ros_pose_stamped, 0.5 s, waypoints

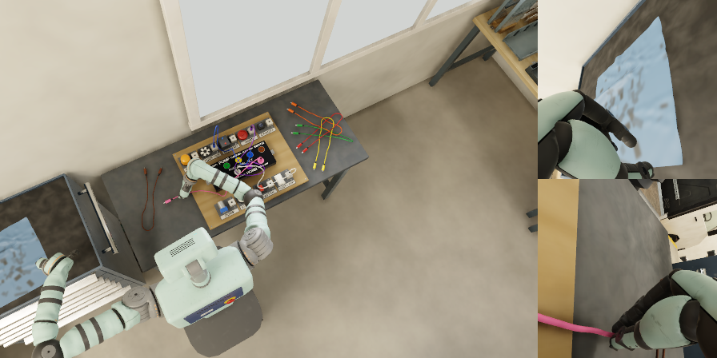R 485 -75 843, 28 25 -93, -67 74 0, 0, tips 9 35 106, 14 45 106, 6 37 56. L 360 500 1061, -16 20 -97, -77 -64 0, 10, tips 13 -24 104, 13 -56 105, 5 -36 62. Base. Camera -149 -45 2694, 26 -22 -94, -48 -88 7
right_pose: {position: {x: 0.4846, y: -0.0753, z: 0.8427}, orientation: {x: -0.351, y: 0.917, z: 0.068, w: 0.178}}
right_gripper: {position: 0.0000}
right_thumb: {thumb_x: 0.0093, thumb_y: 0.0348, thumb_z: 0.1055}
right_index: {index_x: 0.0137, index_y: 0.0446, index_z: 0.1058}
right_middle: {middle_x: 0.0055, middle_y: 0.0370, middle_z: 0.0558}
left_pose: {position: {x: 0.3604, y: 0.5002, z: 1.0614}, orientation: {x: -0.898, y: 0.420, z: 0.116, w: 0.056}}
left_gripper: {position: 0.0099}
left_thumb: {thumb_x: 0.0132, thumb_y: -0.0236, thumb_z: 0.1040}
left_index: {index_x: 0.0126, index_y: -0.0560, index_z: 0.1051}
left_middle: {middle_x: 0.0055, middle_y: -0.0362, middle_z: 0.0625}
base: {forward: 0.0000, left: 0.0000, turn_left: 0.000}

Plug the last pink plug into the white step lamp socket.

right_pose: {position: {x: 0.4846, y: -0.0752, z: 0.8429}, orientation: {x: -0.351, y: 0.917, z: 0.068, w: 0.178}}
right_gripper: {position: 0.0128}
right_thumb: {thumb_x: 0.0132, thumb_y: 0.0220, thumb_z: 0.1045}
right_index: {index_x: 0.0128, index_y: 0.0564, index_z: 0.1052}
right_middle: {middle_x: 0.0055, middle_y: 0.0370, middle_z: 0.0616}
left_pose: {position: {x: 0.3604, y: 0.5000, z: 1.0615}, orientation: {x: -0.898, y: 0.420, z: 0.116, w: 0.057}}
left_thumb: {thumb_x: 0.0131, thumb_y: -0.0234, thumb_z: 0.1040}
left_index: {index_x: 0.0125, index_y: -0.0557, index_z: 0.1051}
left_middle: {middle_x: 0.0055, middle_y: -0.0362, middle_z: 0.0627}
base: {forward: 0.0000, left: -0.0001, turn_left: 0.000}
